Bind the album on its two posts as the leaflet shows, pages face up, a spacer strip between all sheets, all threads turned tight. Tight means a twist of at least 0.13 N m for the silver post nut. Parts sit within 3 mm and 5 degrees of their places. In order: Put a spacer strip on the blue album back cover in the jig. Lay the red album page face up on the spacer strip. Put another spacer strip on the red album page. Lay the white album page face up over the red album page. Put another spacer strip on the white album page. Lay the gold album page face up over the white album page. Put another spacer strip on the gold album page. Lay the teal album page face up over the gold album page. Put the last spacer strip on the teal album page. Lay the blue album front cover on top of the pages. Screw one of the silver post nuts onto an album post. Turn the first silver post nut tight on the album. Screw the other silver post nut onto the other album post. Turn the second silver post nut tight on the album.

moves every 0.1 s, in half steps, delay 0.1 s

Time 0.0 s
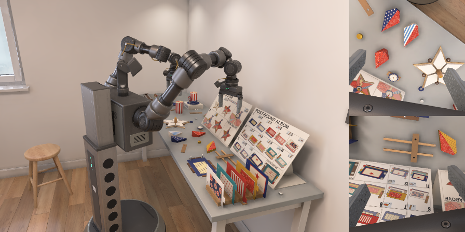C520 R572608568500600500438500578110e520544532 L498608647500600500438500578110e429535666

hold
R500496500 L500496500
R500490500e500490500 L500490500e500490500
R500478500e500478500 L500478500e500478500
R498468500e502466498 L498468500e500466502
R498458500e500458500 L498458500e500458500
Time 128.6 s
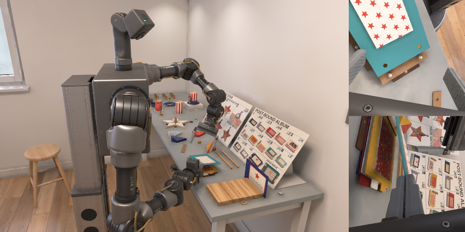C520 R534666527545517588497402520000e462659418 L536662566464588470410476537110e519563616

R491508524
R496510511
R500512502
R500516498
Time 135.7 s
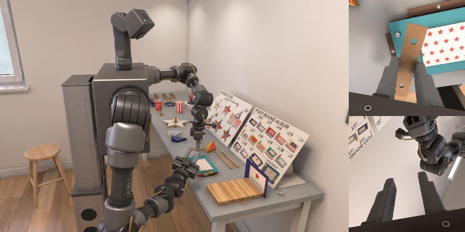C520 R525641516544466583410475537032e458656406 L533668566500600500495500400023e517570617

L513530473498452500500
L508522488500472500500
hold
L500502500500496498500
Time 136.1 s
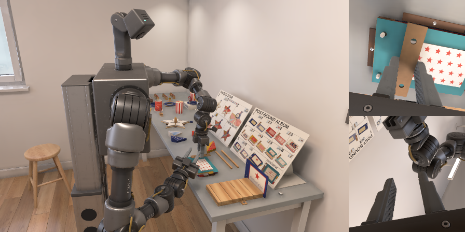C520 R525641516544466583410475536032e458656406 L536673560500600500529500404023e521576612

hold
hold
L492502512e495492507
L487502525500500502500e486490521
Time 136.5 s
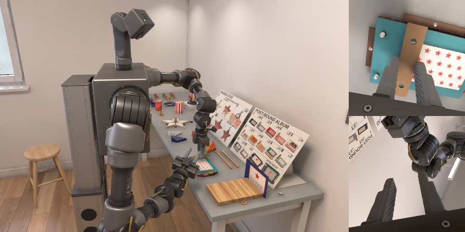C520 R525641516543466583410475536032e458656406 L536673560501600500531499405023e521576612

L480504541
L477506546500500502500
L481510537
L490512520
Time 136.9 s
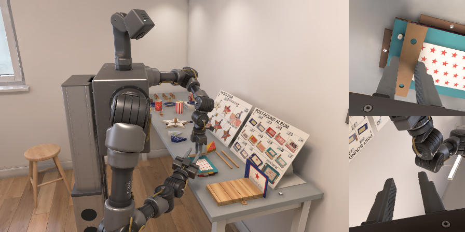C520 R525641516543466583410475536032e458657406 L533674567500600500531500405023e517576617

L497516507
L498518502
L500518500
L500514500
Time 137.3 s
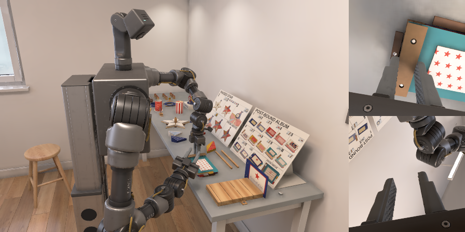C520 R525641516543466583410475536032e458657406 L532677569500600500531500405023e515577619

L500508500
hold
hold
hold
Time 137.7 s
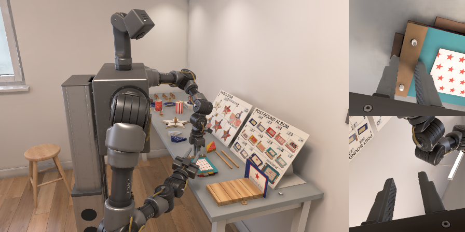C520 R525641516543466583410475536032e458657406 L532679569500600500531500405023e515579619

L500500500500500500510
L500500500500500500509
hold
hold
L502492498500502500500
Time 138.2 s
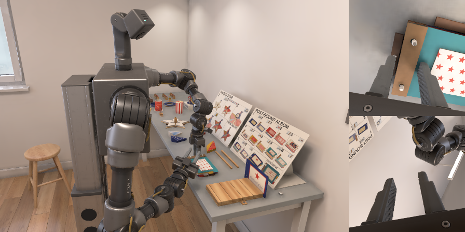C520 R525641516543466583410475536032e458657406 L532679569500600500531500405032e515579619

L504478497500506500500
L511450492500516500500
L519420482500530500500
L531402471500544500500
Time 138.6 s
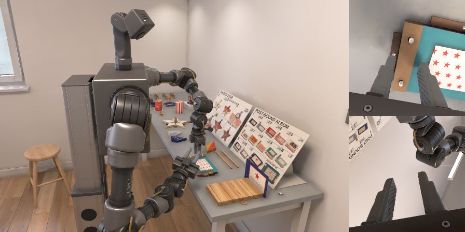C520 R525641516543466583410475536032e458657406 L533675569500600500527500404032e515576619

L545398458500556500500e534418466
L559416447500562502500
L576442433500564502500
L588468421500564500500
